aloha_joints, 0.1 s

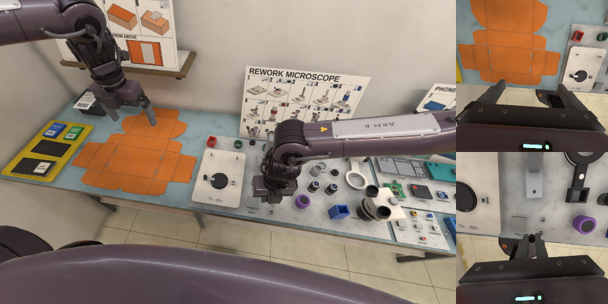R joints 95 26 -115 115 -67 -6 -14, 366 -74 85, 0 0 -100, 19 -98 0, 12. L joints 138 55 -139 101 -78 23 -53, 474 353 264, 0 0 -100, -1 -100 0, 110. Torso joints 725. Base. Camera 127 13 665, 56 9 -82, 16 -99 0
[2.403, 0.962, -2.427, 1.763, -1.361, 0.407, -0.929, 1.00, 1.658, 0.445, -2.008, 2.012, -1.172, -0.102, -0.237, 0.11, 0.725, 0.000, 0.000, 0.000]

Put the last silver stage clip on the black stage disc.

[2.398, 0.964, -2.423, 1.764, -1.361, 0.403, -0.928, 1.00, 1.626, 0.401, -1.949, 2.025, -1.226, -0.113, 0.213, 0.00, 0.726, 0.000, 0.000, 0.000]
